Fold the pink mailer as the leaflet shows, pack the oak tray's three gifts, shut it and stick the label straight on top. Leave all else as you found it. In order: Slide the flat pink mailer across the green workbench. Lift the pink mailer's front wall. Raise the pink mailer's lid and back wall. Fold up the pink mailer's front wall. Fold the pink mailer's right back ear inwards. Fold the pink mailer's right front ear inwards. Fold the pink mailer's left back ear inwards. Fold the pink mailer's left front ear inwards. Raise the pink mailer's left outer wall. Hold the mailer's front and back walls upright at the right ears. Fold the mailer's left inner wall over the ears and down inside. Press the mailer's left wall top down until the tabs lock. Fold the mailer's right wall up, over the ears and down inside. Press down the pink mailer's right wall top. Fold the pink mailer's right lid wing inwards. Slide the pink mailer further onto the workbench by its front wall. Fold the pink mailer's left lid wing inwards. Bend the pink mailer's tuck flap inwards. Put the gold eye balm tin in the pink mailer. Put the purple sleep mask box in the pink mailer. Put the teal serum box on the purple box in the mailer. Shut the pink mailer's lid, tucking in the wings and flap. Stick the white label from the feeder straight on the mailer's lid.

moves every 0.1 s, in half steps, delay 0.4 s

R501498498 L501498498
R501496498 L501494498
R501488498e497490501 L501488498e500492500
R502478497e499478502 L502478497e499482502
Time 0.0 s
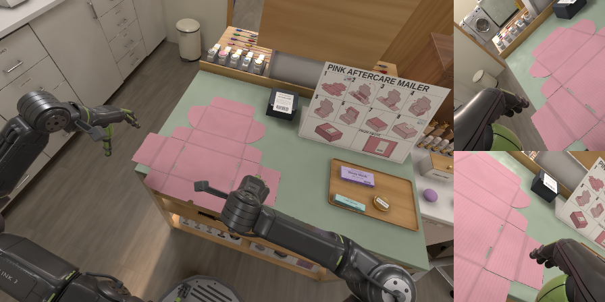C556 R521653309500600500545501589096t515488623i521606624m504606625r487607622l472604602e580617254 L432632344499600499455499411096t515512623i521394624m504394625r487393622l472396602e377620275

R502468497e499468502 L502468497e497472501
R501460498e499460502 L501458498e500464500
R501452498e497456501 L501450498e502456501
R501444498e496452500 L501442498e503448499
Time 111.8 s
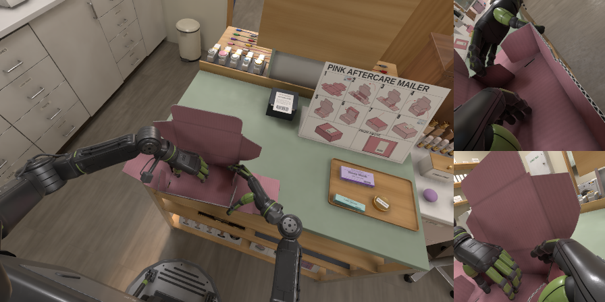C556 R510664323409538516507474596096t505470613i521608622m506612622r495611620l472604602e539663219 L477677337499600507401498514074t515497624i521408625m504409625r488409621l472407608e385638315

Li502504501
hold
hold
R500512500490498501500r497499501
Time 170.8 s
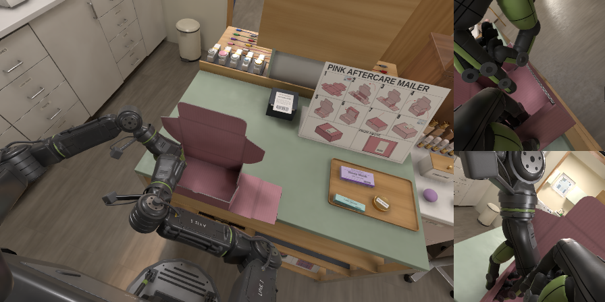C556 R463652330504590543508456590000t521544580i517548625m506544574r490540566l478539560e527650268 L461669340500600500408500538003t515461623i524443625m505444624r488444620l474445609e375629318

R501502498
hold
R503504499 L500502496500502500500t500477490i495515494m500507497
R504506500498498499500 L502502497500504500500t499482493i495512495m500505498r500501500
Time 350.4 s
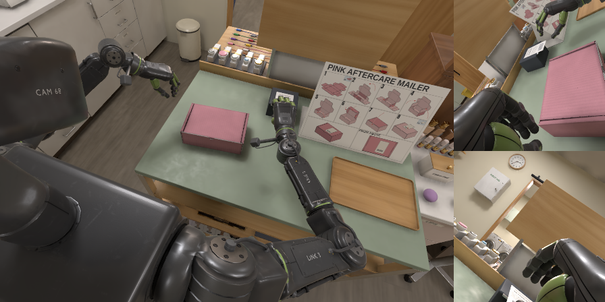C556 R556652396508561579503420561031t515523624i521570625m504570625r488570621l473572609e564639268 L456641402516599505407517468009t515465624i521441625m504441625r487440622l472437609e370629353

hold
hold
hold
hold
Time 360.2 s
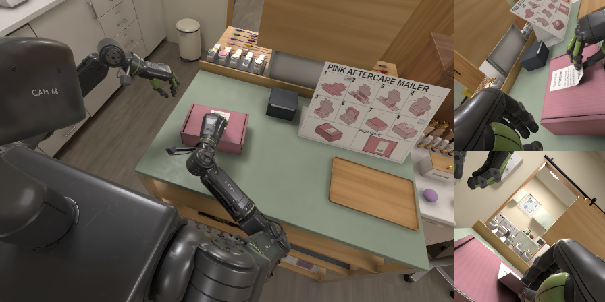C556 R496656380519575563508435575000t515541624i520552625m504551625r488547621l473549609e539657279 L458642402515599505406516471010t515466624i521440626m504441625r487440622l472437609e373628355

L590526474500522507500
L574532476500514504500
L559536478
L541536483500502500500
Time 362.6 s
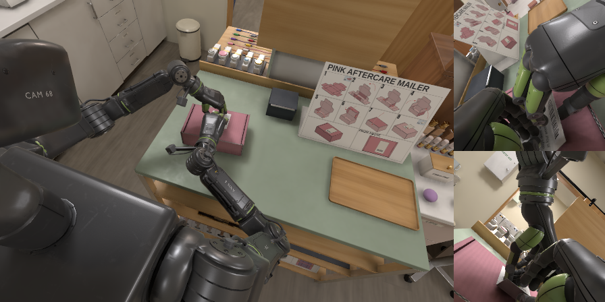C556 R496655380519575563508434575017t515529624i520561625m504561625r488561622l472562610e539656279 L497659391505600500400505502000t517459622i521447623m504444623r487440622l472437609e408630359

R500496486t499501500 Lt498502501i500497501
R499496483t499502500 Lt498503501i500496501
R497494482t498502500
R497494482t498502500
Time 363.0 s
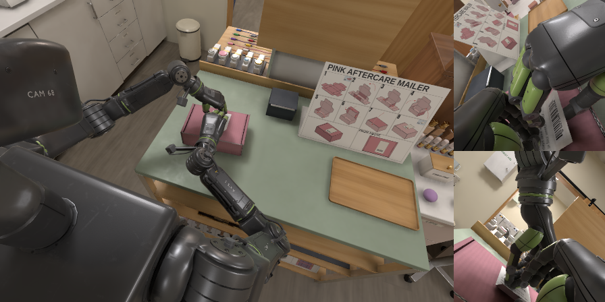C556 R496655380519575563508434575023t516525624i521563625m504563625r488564621l473566610e539656279 L497659392506600500400506502000t517459622i521447623m504444623r487440622l472437609e408630359

R497496482t498502499 Lt499500501i500498501
R497496482t498502499 Lt499498500i500499501m500499501
R498498485t500502500 Li500500501
R501500491
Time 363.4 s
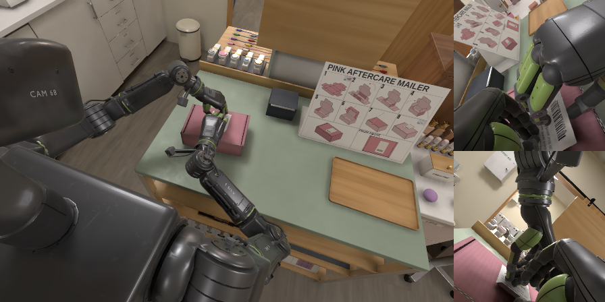C556 R496655377519575563509434575021t516527625i521563625m504564625r488564621l473566610e539657277 L498659391506600500400506502000t517459622i521446623m504444623r487440622l472437609e408630359

R500500496 Lt499500501i500499501
Lt499501501i500497501m500498501
Lt498503501
Li500496501
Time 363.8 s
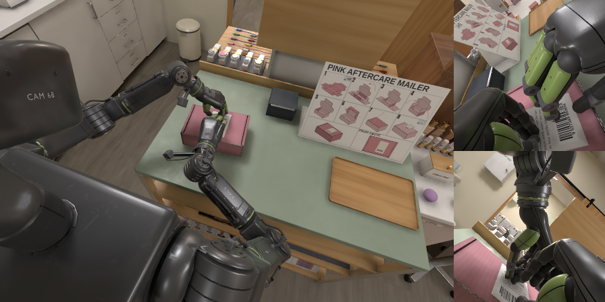C556 R496654374519575563509434575019t515530624i521563625m504564625r488564621l473566610e539658275 L498659391506600500400506502000t517459622i521446624m504444624r487440622l472437609e408630359

Lt498505501m500498501
Lt498505502
R502500501 Lt498504501
R502502504 Lt499501501i500498501m500498501
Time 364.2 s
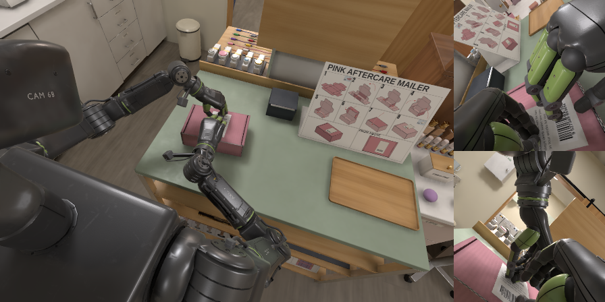C556 R495654374519575563509434575018t515530624i521563625m504564625r488564621l473566610e539658275 L498659391506600500400506502000t517459622i521446623m504444624r487440622l472437609e408630359

Lm500499501
Lt499500501
hold
Lt499501501
R513490491 Lt499502501i500497501
R534474476500498500500 Lt498504501m500498501
R561464470499494502500e570466468 L497526498i500496501
R588462477500486504500e599440456 L497522498t498505502
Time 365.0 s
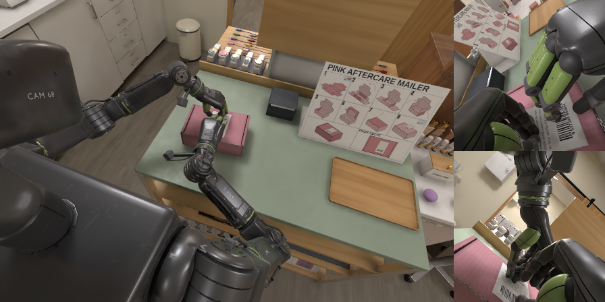C556 R495655374519575563509434575018t515530624i521563625m504564625r488564621l473566610e539658275 L498659391506600500400506502000t517458622i521446624m504443624r487440622l472437609e408630359

R607466492498480506500e616416440 L497512493t499503501i500497501
R618472501498472506500e615394430 L497496486501502503500t499501501i500498501m500499501
R623474507497468508500e604376429 L494484472499504502500
R624474505498466511500e585370436 L490474456
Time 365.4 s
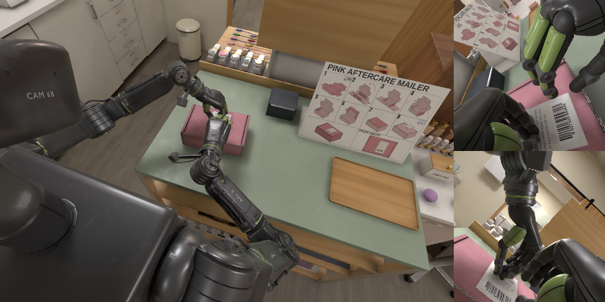C556 R504649370517575564507435575018t515530624i521563625m504564625r488564621l473566610e552651269 L498659391506600500400506502000t517459622i520446623m504443624r487440622l472437609e408630359

R598474502500474507500e555396457 L485476445t499506502i501497501m500498501
R548486499502488504500 L481490443
R509496501 L485504453
L489518472500502500500
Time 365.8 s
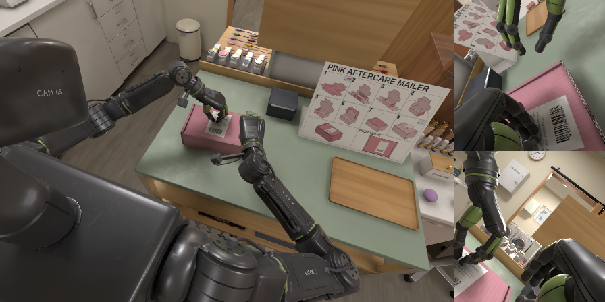C556 R530644371499577564494436577018t515530624i521563625m504564625r488564621l473566610e574626255 L497658388505600499400505504002t516460623i520444624m504442625r487440622l472437609e406631359

L496522488
L499524494
L499520497
L497520498
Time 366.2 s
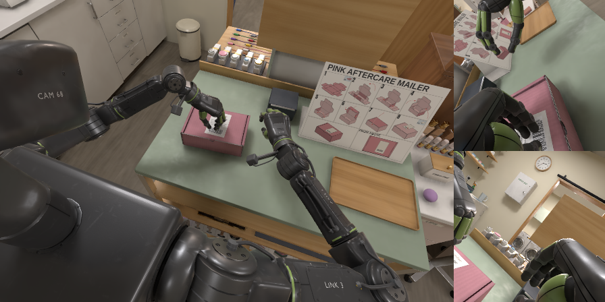C556 R539642371491576564490435576018t515530624i521563625m504564625r488564621l473566610e577619252 L494657377505600500400505504009t515465624i521441625m504441625r487440622l472437609e401635357

L498520499t501500500
hold
hold
Lt501501500
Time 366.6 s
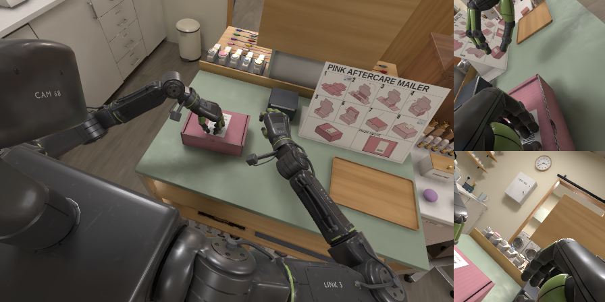C556 R539642371491576564490435575018t515530624i521563625m504564625r488564621l473566610e577620252 L494659376505600500400505504010t514466624i521441625m504440625r487440622l472437609e401636356

R498498499
hold
Lt501500501
R497496498
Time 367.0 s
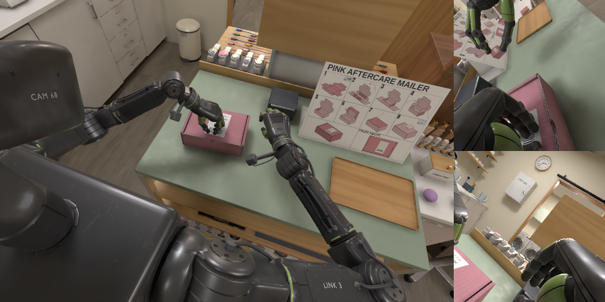C556 R539642371491576564490435576018t515530624i521563625m504564625r488564621l473566610e577620252 L494659376505600500400505504010t515466624i521441625m504440625r487440622l472437609e401635356

hold
R498498499
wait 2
L499502502
L501486510
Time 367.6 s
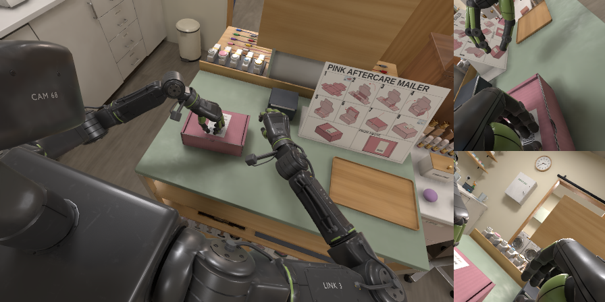C556 R539642371491576564490435576018t515530624i521563625m504564625r488564621l473566610e577620252 L494659376505600500400505504010t515466624i521441625m504440625r487440622l472437609e402635356

L505476527t501501501
L508474540
L508482555t499500500
L509492560
L509500553
L507508542
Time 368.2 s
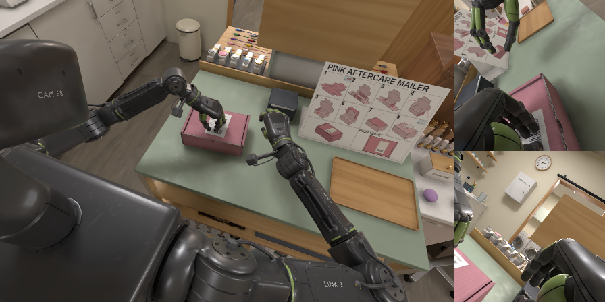C556 R539642371491576564490435576018t515530624i521563625m504564625r488564621l473566610e577620252 L496657380505600499400505504011t516466625i521441625m504440625r487440622l472437609e404632358

L503516525
L500520512
L497520501
L496520500
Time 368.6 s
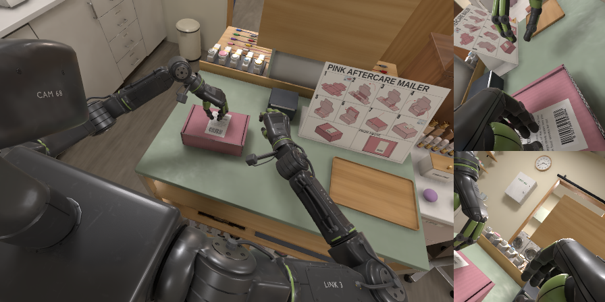C556 R539642371492576564490435576018t515530624i521563625m504564625r488564621l473566610e577620252 L498656392505600499400505505010t515466625i521441625m504440625r487440622l472437609e410628360

L497524501
L498524499
L498526499t500501500
hold
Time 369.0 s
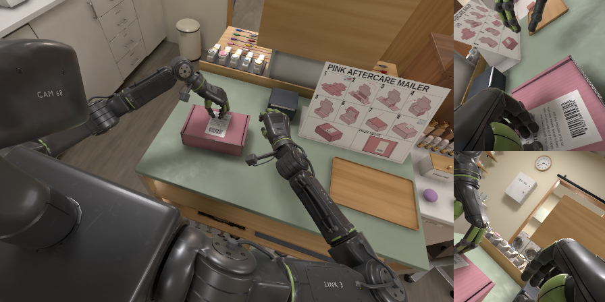C556 R539641370491576564490435576018t515530624i521563625m504564625r488564621l473566610e577620252 L499659395505600500400505504010t515466625i521441625m504440625r487440622l472437609e411628360

hold
Lt499500500
L497520498
L490496501500498500500
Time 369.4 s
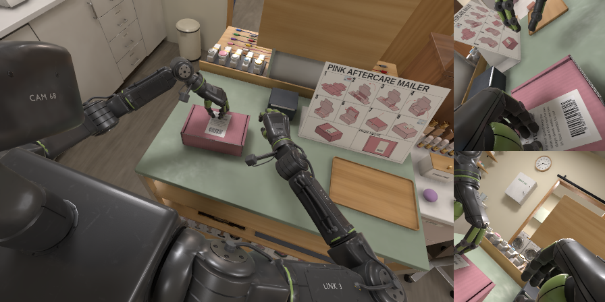C556 R539642370491576564490435576018t515530624i521563625m504564625r488564621l473566610e577620252 L499659395505600500400505504010t516466624i521441625m504440625r487440622l472437609e411628360

L479468503499494497500
L450444511500486493500
L419438515501480491500
L393444523502474489500
L381448527502470489500e394498492
L378450529500468488500
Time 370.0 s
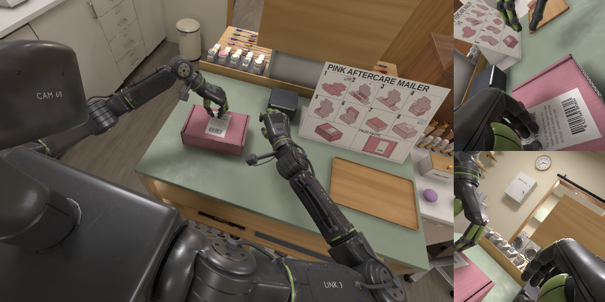C556 R539642371491576564490435576018t515530624i521563625m504564625r488564621l473566610e577620252 L496655396506600500400506501010t515466624i521441625m504440625r487440622l472437609e406627361

L388454528500470488500
L430470517500480493500
L475488506
hold
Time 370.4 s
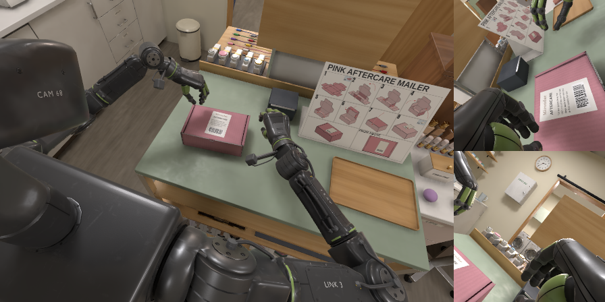C556 R539642371492576564490435576018t515530624i521563625m504564625r488564621l473566610e577619252 L474643402513599504403513481010t515466624i521441625m504440625r487440622l472437609e384628359

hold
hold
hold
Re497508501
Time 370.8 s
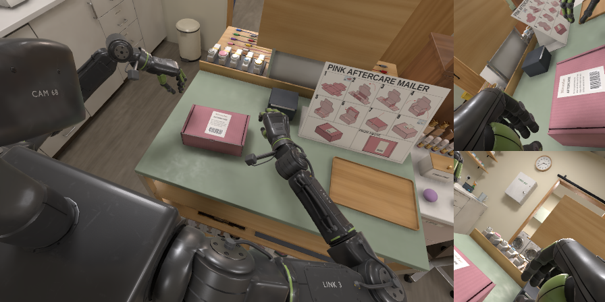C556 R539642371492576564490435576018t515530624i521563625m504564625r488564621l473566610e577620252 L462638405517598505406518470010t515466624i521441625m504440625r487440622l472437609e376627357

Re489524498
Re482538498
Re478546498
Re475550498
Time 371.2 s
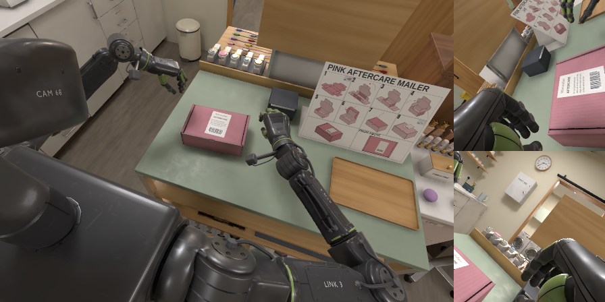C556 R539642371491576564490435576018t515530624i521563625m504564625r488564621l473566610e577620252 L462638405517598505406517470010t515466624i521441625m504440625r487440622l472437609e377627357

Re469552500
Re464556501
R501498498e457560504
Re452564508
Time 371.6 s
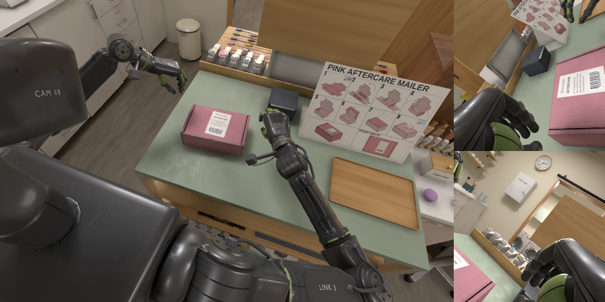C556 R539642371491576564490435576018t515530624i521563625m504564625r488564621l473566610e572629251 L462639405517598505406517470010t515466624i521441625m504440625r487440622l472437609e377627357

Re459550509
hold
hold
hold
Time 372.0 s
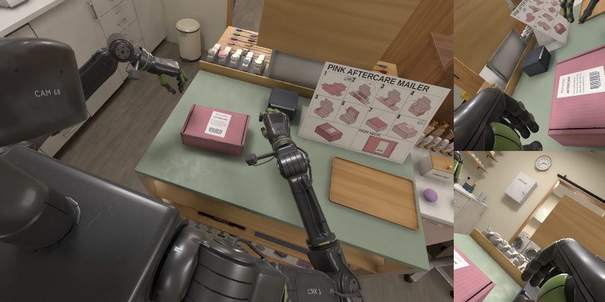C556 R539642371491576564490435576018t515530624i521563625m504564625r488564621l473566610e564641251 L462638405517598505406517470010t515466624i521441625m504440625r487440622l472437609e377627357

R518488483492500497500t500490500i500511500m500510500r500510500l500510500 L480488483500494500500t500510500i500490500m500490500r500490500l500491500
R536476466485500498500t500478500i500523500m500522500r500522500l499521500 L464478468500486500500t500522500i500479500m500483500r500483500l499482501
R543470458482500498500t500470500i500530500m500527500r500523502l499525498 L455474462500482500500t500532500i500470500m500471500r500469500l499472499
R543472458482500498500m500521500r500517501l500517497 L456476461500482500500t500527500i500474500r500474500l500478497
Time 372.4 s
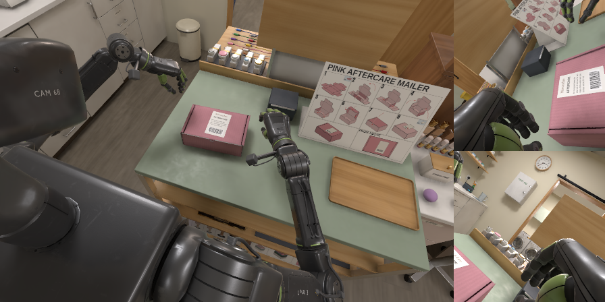C556 R539642371491576564489436576018t515530624i521563625m504564625r488564621l473566610e561644251 L462638405517598505406517470010t515466624i521441625m504440625r487440622l472437609e377627357

R543472461483500497500r500512499l501508497 L457474463500482500500m500482500l502488497
R543474461483500497500i500503500l500504498 L459476464500482500500r500494499l501494498
R543474461482500498500l500503499e526440474 L456476465500482500500l500495498
R541476465482500498500m500501500 L458478466497484501500m500499499
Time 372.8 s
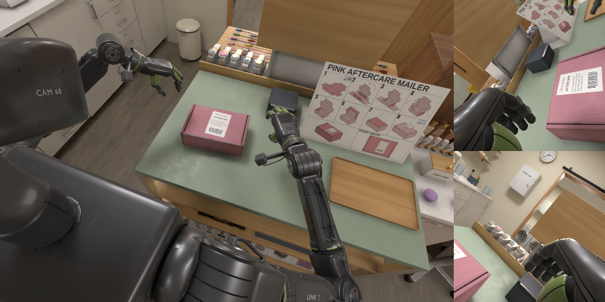C556 R546638364492583555489444582069t515505625i521590625m504589625r488587623l472591609e570632246 L455635399516598507410518461062t515492625i521415626m504416626r487414622l471412610e367626353

R524482477 L473484478497490501500
R508492491
hold
hold
